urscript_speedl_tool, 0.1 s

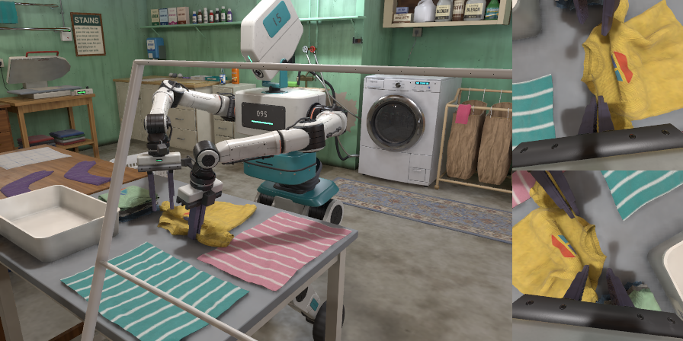R -300 496 1219, 2 100 -9, -98 0 -21, 42. L -188 536 1101, -20 96 17, 64 0 77, 5. Base. Camera 553, 0 30 95, 100 1 0

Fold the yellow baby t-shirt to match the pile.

speedl(in_tool([0.013, -0.005, 0.072, 0.01, -0.12, 0.25]), a=5) # right
rq_move(171) # right
speedl(in_tool([0.000, 0.000, 0.000, 0.00, 0.00, 0.00]), a=5) # left
rq_move(241) # left
set_base([0.000, 0.000, 0.00])
